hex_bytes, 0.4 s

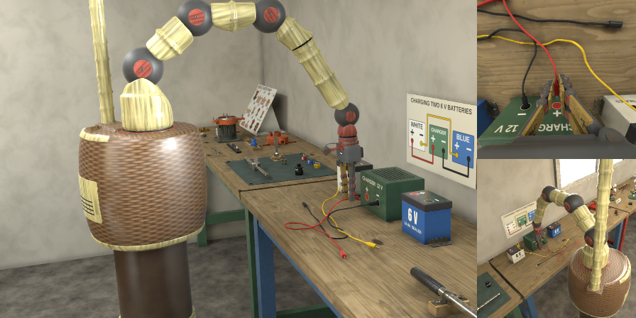R 347 579 1908, 3 100 1, -24 0 97, 11. Base. Camera 643, -1 22 98, 100 6 0

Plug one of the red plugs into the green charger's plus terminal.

7937F98137FD80B7E7FF4800800800
